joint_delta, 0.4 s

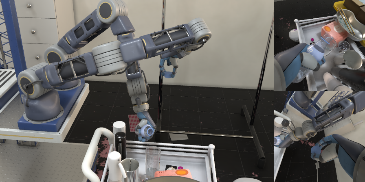R joints 25 64 81 54 -29 113 -108, 709 -70 393, 0 0 -100, -84 54 0, 23, tips 12 21 104, 20 56 105, 5 56 105, -8 36 47. L joints -13 45 20 114 -56 -5 107, 619 -188 150, -33 -63 -70, -87 -9 48, 0, tips 15 -33 99, 17 -43 100, 4 -35 101, -9 -42 99. Torso joints 287. Camera 714 -1183 913, -10 87 -48, 99 12 0

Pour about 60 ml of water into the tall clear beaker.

R500500500499500501500485t502519494i498489496m500492497r500500500 L438471385554569264458500t506462474i500515492m501510494r500501500
